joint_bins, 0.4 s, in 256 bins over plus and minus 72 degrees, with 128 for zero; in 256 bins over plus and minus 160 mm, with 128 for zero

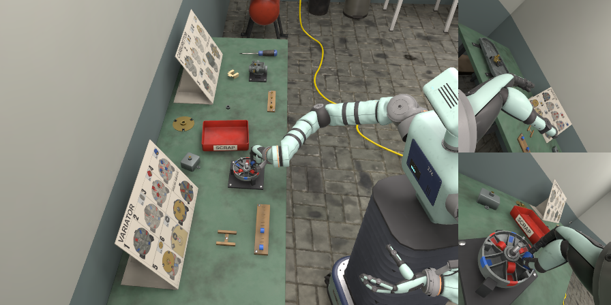R joints 60 45 -48 89 79 -149 173, 586 -314 71, 19 -19 -96, 25 -94 23, 4, tips 14 27 104, 14 48 105, 5 38 53. L joints -2 53 40 143 81 -57 136, 408 316 347, 57 -81 15, -81 -53 26, 81, tips 13 10 103, 18 -89 104, 3 -89 105. Torso joints 240. Base. Camera 824 762 1290, -9 -68 -73, -99 16 -3

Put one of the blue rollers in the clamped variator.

127 127 127 127 125 131 127 0 128 128 128 128 128 128 128 128 128 128 128 128 128 128 128 128 255 128 128 128 128 128 128 128 128 128 128 128 128 128
